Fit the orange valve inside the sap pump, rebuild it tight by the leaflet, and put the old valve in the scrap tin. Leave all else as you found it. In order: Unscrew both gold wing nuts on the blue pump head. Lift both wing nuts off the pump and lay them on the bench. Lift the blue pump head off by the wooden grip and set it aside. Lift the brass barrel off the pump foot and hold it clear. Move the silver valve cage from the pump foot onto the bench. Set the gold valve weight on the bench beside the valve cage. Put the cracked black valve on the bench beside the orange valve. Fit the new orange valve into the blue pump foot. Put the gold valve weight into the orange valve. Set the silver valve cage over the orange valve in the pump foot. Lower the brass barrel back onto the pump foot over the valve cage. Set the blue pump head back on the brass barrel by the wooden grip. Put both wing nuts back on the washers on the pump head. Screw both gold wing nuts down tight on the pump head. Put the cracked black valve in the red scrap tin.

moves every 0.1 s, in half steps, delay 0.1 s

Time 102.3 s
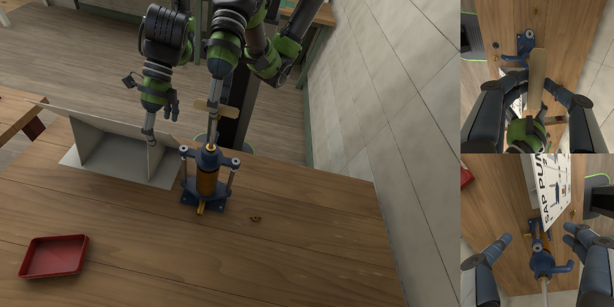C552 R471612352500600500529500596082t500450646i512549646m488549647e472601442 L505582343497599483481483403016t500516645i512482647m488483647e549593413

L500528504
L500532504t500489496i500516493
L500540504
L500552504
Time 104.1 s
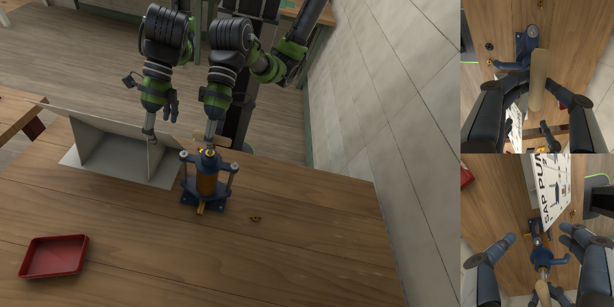C552 R471612352500600500529500596065t500459646i512540647m488541647e472601442 L505607343497599484481484403017t500517646i512483646m488484647e560600424

Rt500512500i500488500m500488500 Lt500504500i500496500m500496500
Rt500512500i500488500m500488500 Lt500511499i500489500m500489499
Rt500504499i500497499m500496499 Lt500509500m500491500
Rt500503500i500498500m500497500 Li500494500
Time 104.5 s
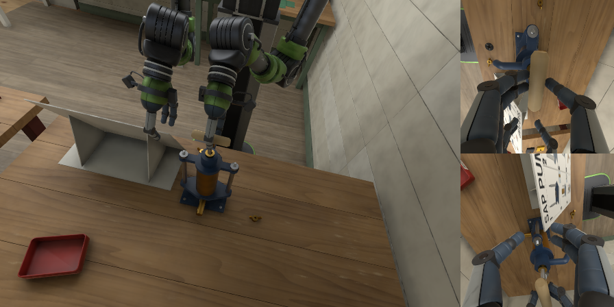C552 R472612352500600500529500596038t500472646i512527647m488528647e472601442 L505607343497599484481484403027t500523646i512479646m488479647e560600424

Rt500504499i500497499m500497499
Rt500510497i500492498m500492498
Rt500501500i500500501m500499500
Rt500505499i500496500m500496500
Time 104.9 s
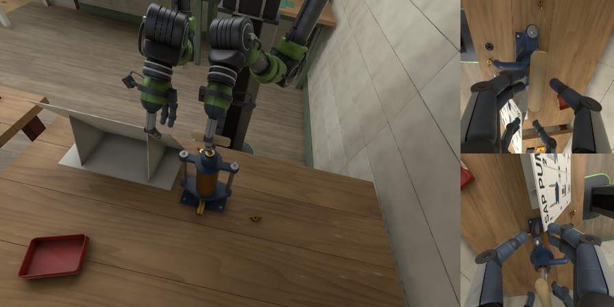C552 R471612352500600500529500596028t500478645i512523646m488523646e472601442 L505607343497599484481484403039t500529646i512472646m488473647e560600424

Rt500496502i500501501m500502501
L502492503
L504470507
R505498504 L511454510
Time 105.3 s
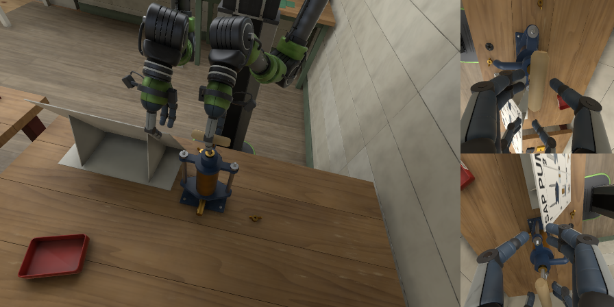C552 R471612352500600500529500596027t500478645i512522646m488522646e472601442 L505607343497599484481484403039t500529646i512472646m488472647e560600424

R520494516 L535480503502496499500
R538492533500502500500 L565524494504492500500
R556488550 L584566487506490498500
R569486560500504500500 L588584482507490500500
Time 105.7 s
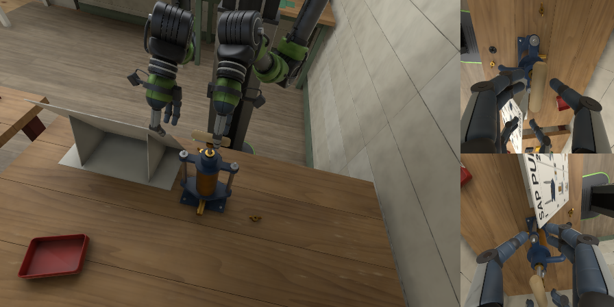C552 R475611355500600500529500596029t500477646i512522646m488522646e473602444 L511605343497599485484485402039t500529646i512472646m488472647e561600424

R578482566500504500500 L585592481507490500500
R580482570500504500500 L582594480507490500500
R581484571500504500500 L582594480506490498500
R579488571500504500500 L582594480506490498500
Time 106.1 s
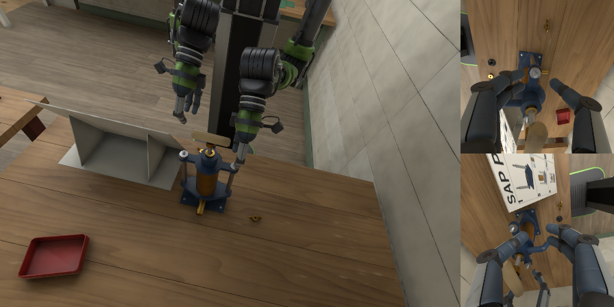C552 R488608366500600499531501595029t500477646i512522646m488522646e475603450 L526621340498599490489490401039t500529646i512472646m488472647e569602429

R576496570502504499500 L580596480504490500500
R569508567502506499500 L576598478504490500500
R556534562502506499500 L564602471504490500500
R541560552502506499500 L556606464506490498500
